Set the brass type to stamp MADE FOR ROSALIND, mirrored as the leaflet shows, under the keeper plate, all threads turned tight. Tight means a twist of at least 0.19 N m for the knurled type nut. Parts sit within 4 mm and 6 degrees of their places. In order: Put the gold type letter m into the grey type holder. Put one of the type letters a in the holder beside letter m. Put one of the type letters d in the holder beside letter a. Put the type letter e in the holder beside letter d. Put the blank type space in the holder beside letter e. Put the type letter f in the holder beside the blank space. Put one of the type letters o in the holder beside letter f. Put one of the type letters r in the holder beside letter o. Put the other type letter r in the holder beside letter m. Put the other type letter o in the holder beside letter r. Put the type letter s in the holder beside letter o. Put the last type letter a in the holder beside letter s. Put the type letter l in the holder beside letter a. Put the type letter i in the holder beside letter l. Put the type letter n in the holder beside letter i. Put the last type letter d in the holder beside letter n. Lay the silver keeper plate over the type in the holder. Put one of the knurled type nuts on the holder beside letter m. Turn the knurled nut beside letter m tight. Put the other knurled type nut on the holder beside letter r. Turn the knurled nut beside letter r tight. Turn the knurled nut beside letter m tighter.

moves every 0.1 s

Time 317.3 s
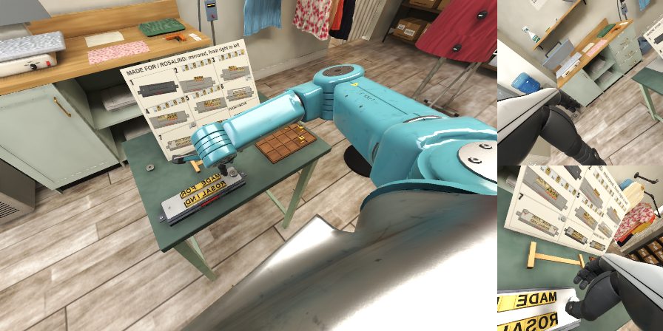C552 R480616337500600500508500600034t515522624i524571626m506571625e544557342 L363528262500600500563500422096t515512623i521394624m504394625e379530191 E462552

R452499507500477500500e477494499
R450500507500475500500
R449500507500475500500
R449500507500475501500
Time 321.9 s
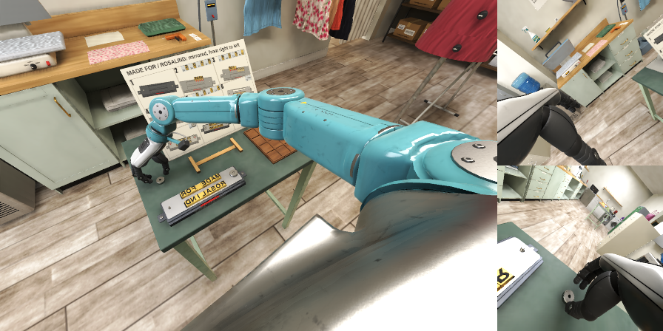C552 R428624333500600500413500451035t515522624i524571626m506571625e516564332 L363528262500600500563500422096t515512623i521394624m504394625e379530191 E462552

R500512500500501499500
R499513500t501504500i500497500m500497500
R499511500t501506500i500495500m500495500
R499507499i500494500
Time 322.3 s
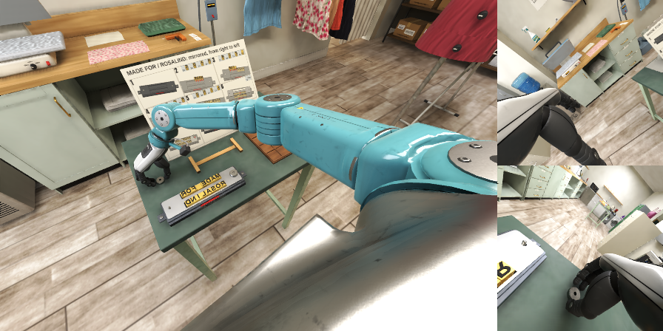C552 R427629333501600500412501452027t515526624i524568626m506568625e514566331 L363528262500600500563500422096t515512623i521394624m504394625e379530191 E462552

R500503500t500505500i500494500m500495500
Rt500504500i500494500m500495500
Rt500504500i500494500m501495500
R501501501500500500500t500501500i500498500m501500500
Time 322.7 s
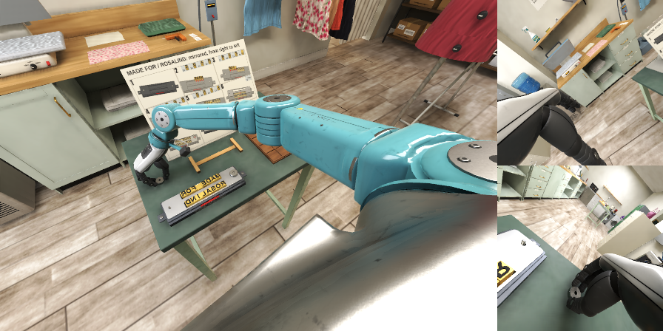C552 R427629333500600500412500452020t515528625i524563626m507563626e514567330 L363528262500600500563500422096t515512623i521394624m504394625e379530191 E462552

Rt500505499i500497499m500499499
Rt501509497i499496498m499497498
Rt501511497i499494498m499495498
hold
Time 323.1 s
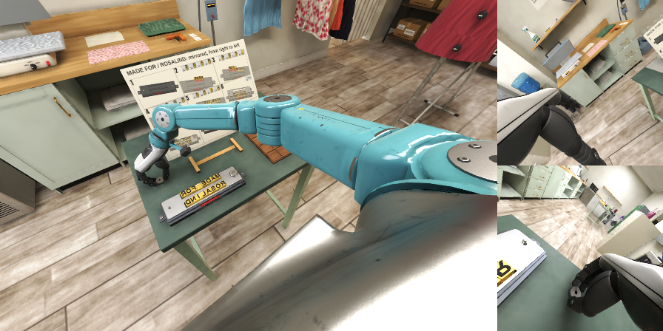C552 R427629333500600500412500452018t516530624i524563626m506563625e515567330 L363528262500600500563500422096t515512623i521394624m504394625e379530191 E462552

R500500500i499493498m500495498e500496501
R500497500
R500492500
R500482500
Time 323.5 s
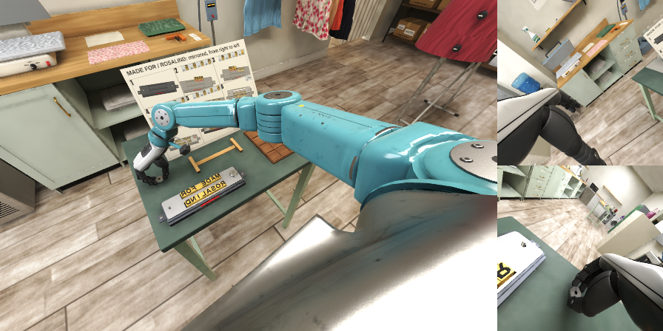C552 R428627333500600500412500452018t516530624i524563625m506563625e515565331 L363528262500600500563500422096t515512623i521394624m504394625e379530190 E462552

R500473500
R500472499500497500500
R502476497500493500500
R504485493500482500500
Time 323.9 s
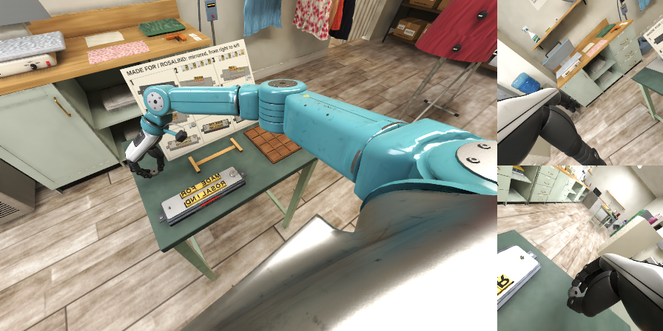C552 R428616332500600501416500445018t516530624i524563625m506563625e516560333 L363528262500600500563500422096t515512623i521394624m504394625e379530191 E462552

R506494489500471500500
R508500486500464500500
R509501484500460500500
R510501483500458499500
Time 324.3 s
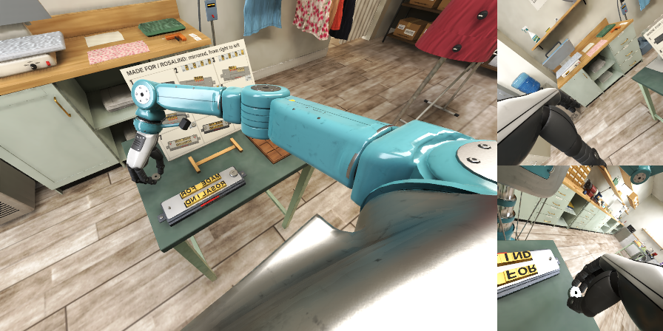C552 R432616326499600501458500409018t516530624i524563625m506563625e507560328 L363528262500600500563500422096t515512623i521394624m504394625e379530190 E462552

R510501483500457499500
R509501484500457499500
R509501484500458499500
R510501483501458499500
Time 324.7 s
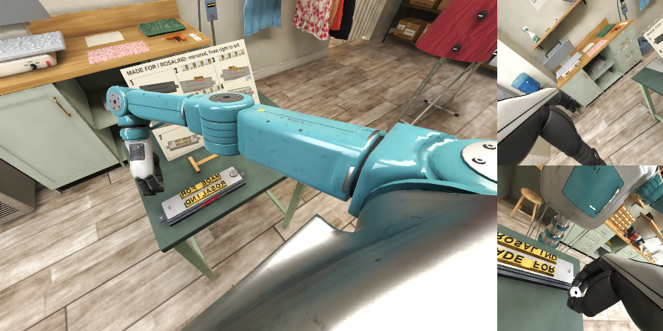C552 R436616319499600500520500402018t516530624i524563625m506563625e491557315 L363528262500600500563500422096t515512623i521394624m504394625e379530191 E462552

R511501483501457500500
R511501484501457499500
R510501484501458499500
R510501484501458499500e504500507
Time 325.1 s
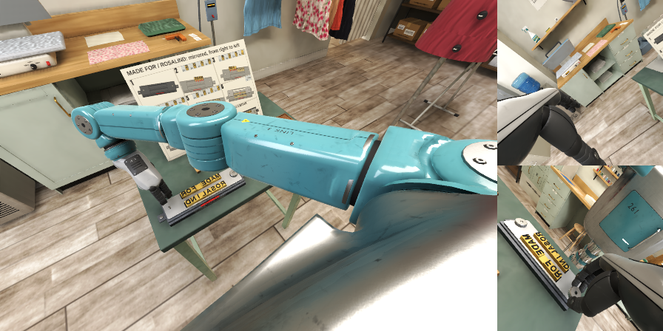C552 R440617312499600500575501433018t516530624i524563625m506563625e484556306 L363528262500600500563500422096t515512623i521394624m504394625e379530191 E462552

R511501485500459500500e505498511
R510501487500464499500
R507500489500471500500
R504501493500483500500
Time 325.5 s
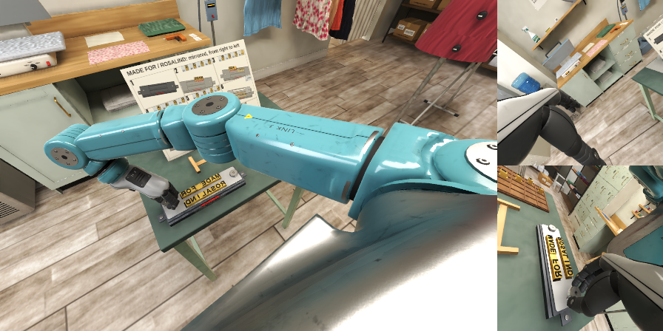C552 R444617307499600500597501477018t516530624i524563625m506563625e487556310 L363528262500600500563500422096t515512623i521394624m504394625e379530191 E462552

R502501497500493500500
R500502499
R500503500
R500503500
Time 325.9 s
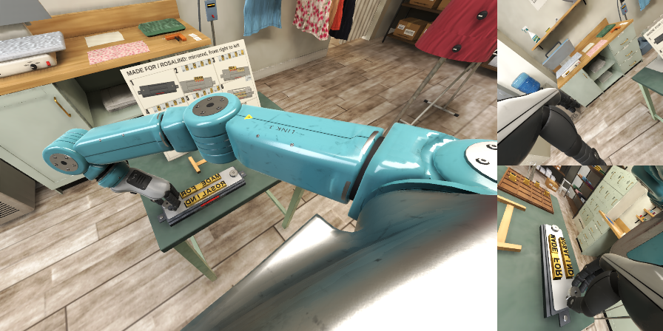C552 R444618307499600500598501480018t516530624i524563625m506563625e487556310 L363528262500600500563500422096t515512623i521394624m504394625e379530191 E462552

hold
hold
hold
R499501500
R499503500499499499500
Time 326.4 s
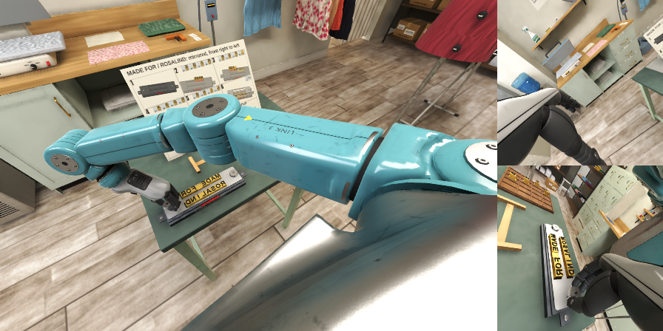C552 R444619307500600500598500480018t516530624i524563625m506563625e487556310 L363528262500600500563500422096t515512623i521394624m504394625e379530190 E462552

R499504499
R499504500
R500504500
R500504500
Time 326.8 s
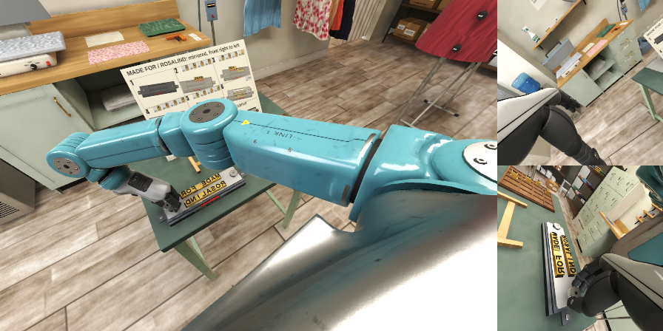C552 R444620307500600499598500481018t516530624i524563625m506563625e486557308 L363528262500600500563500422096t515512623i521394624m504394625e379530190 E462552

R500504500
R500504500
R500503500
R500502500
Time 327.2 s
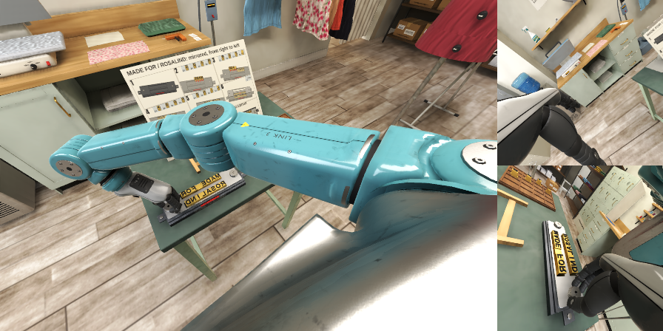C552 R444622307500600499598500481018t516530624i524562625m506563625e486558308 L363528262500600500563500422096t515512623i521394624m504394625e379530191 E462552

R500502500
hold
R500502500
R500500500
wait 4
Rt501511497m500496499
R500500500500505500500t501513496i498493498
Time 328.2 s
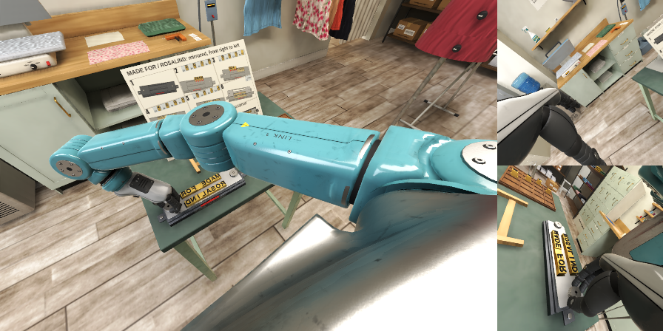C552 R444622307500600500598500480018t516530624i524562625m506563625e486558307 L363528262500600500563500422096t515512623i521394624m504394625e379530191 E462552

R500500500500518500500m500495499
R500501500500530500500
R500501500500537500500i499492498
R500501500500541500500
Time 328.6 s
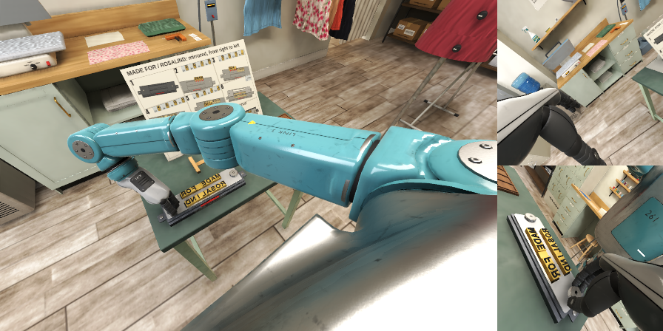C552 R444622307500600500579500439018t515530624i524563626m506563625e488560310 L363528262500600500563500422096t515512623i521394624m504394625e379530191 E462552

R500501500500543500500e524502528
R500501500500543500500
R500500500499543500500
R500501500499543501500
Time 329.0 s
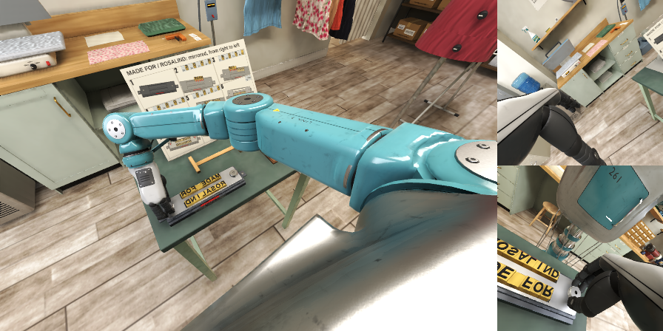C552 R444622307500600500526500403018t515530624i524563626m506563625e500562322 L363528262500600500562500422096t515512623i521394624m504394625e379530190 E462552

R500501500500543501500
R500500500500543501500
R500501500500543500500e542505519
R500501500499543500500
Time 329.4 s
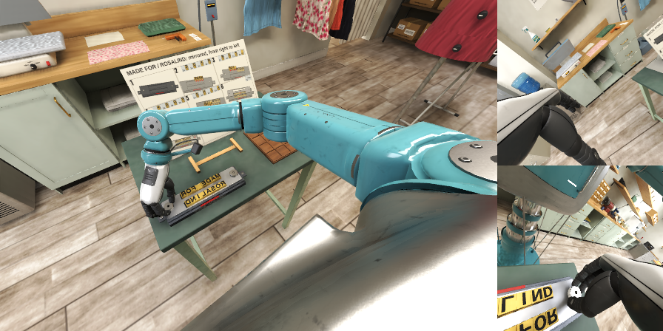C552 R444622307500600501463501407018t515530624i524562626m506563625e518566333 L363528262500600500562500422096t515512623i521394624m504394625e379530191 E462552

R500501500499543500500
R500501501500543501500
R500501500500543500500
R501501500500542500500
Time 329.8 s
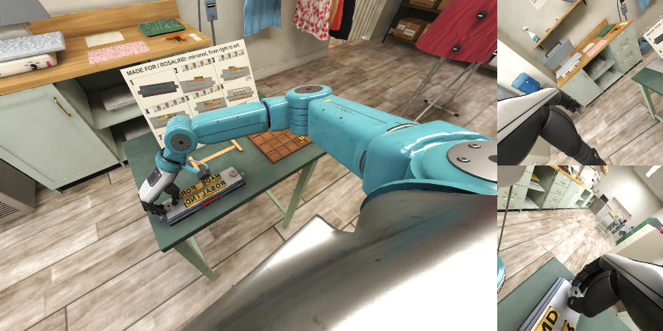C552 R444622307500600501415501448018t515530624i524562626m506563625e531566337 L363528262500600500562500422096t515512623i521394624m504394625e379530191 E462552

R501501500499541500500
R500501500499541500500
R500501500500542500500
R500501500500543500500
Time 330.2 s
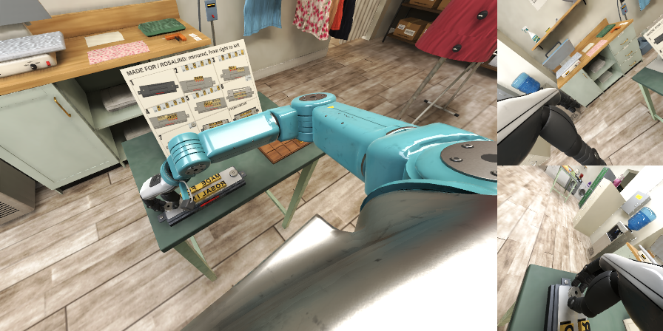C552 R444622306500600500400500507018t515530624i524562626m506563625e535570337 L363528262500600500563500422096t515512623i521394624m504394625e379530191 E462552

R500501500500544500500
R500501500500544500500e478519485
R500501500501544500500t503513497m500494498
R500501500501544499500e467513481
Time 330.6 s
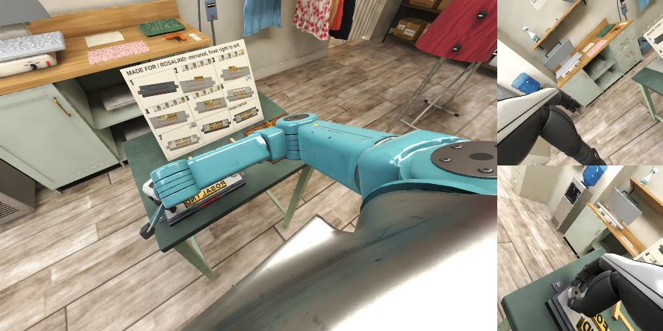C552 R444622306499600500425499566018t515530624i524562626m506563625e528578330 L363528262500600500563500422096t515512623i521394624m504394625e379530191 E462552

R500501500500544499500
R500501500500543499500e466511476
R500501500500539499500
R500501500500532499500e472496486
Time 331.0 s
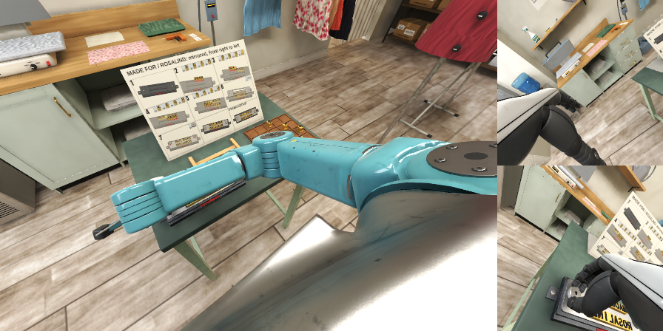C552 R444622307499600500475500597018t516530624i524562626m506562625e514583321 L363528262500600500563500422096t515512623i521394624m504394625e379530191 E462552

R500501500500519499500
hold
hold
R500501500500497498500t502510497i499495498m500496498e499495503
